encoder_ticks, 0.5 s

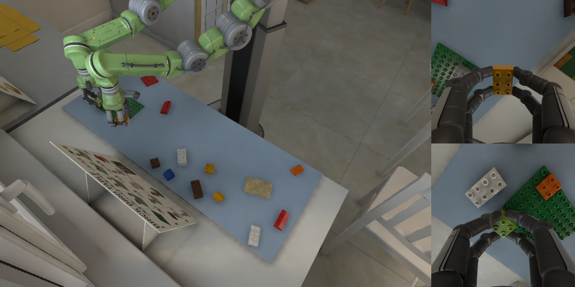R joints -14 47 13 31 144 112 -1, 654 -54 57, -1 0 -100, -93 38 1, 4, tips 19 -9 145, 18 11 145, -18 11 146, -18 -10 145. L joints -6 31 24 54 126 140 9, 624 139 108, 0 1 -100, 54 84 0, 25, tips 19 20 146, 18 -21 146, -18 -21 146, -18 20 146. Torso joints 660. Base. Camera 747 880 919, -36 -46 -81, -83 56 6
1890,2584,2195,2403,3684,3322,2042,4,19,-9,145,18,11,145,-18,11,146,-18,-10,145,1977,2404,2321,2658,3477,3642,2155,25,19,20,146,18,-21,146,-18,-21,146,-18,20,146,660,0,0,2048

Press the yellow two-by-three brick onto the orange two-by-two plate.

1890,2611,2158,2383,3703,3285,2060,0,18,19,128,18,-29,117,-13,-29,117,-18,30,117,1977,2416,2311,2649,3484,3633,2161,10,19,-10,130,18,21,121,-18,20,121,-18,-21,121,659,0,0,2048
